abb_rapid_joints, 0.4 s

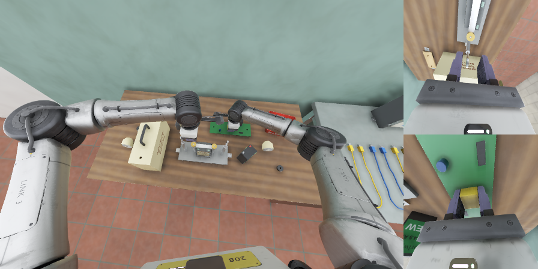R joints 61 34 -86 77 68 -72 -32, 562 -220 26, 0 0 -100, 98 -22 0, 29. L joints 88 20 -95 108 86 -86 -14, 442 7 251, 0 0 -100, -98 21 0, 32. Torso joints 372. Base. Head -7 66. Camera 219 -7 738, 41 -5 -91, -11 -99 0
T_ROB_R: MoveAbsJ [60.5,34.0,-86.3,76.9,68.3,-72.3,-31.9], vmax, fine, tool0;
T_ROB_R: g_MoveTo 29.5;
T_ROB_L: MoveAbsJ [87.6,19.5,-94.7,108.0,86.1,-85.7,-13.7], vmax, fine, tool0;
T_ROB_L: g_MoveTo 32.1;
Set_torso [371.6];
Set_base [0.0,0.0,0.0];
Set_head [-6.6,65.9];

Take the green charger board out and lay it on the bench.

T_ROB_R: MoveAbsJ [59.9,33.4,-86.4,75.8,68.1,-71.5,-32.3], vmax, fine, tool0;
T_ROB_R: g_MoveTo 43.5;
Set_base [-0.2,-0.1,0.0];
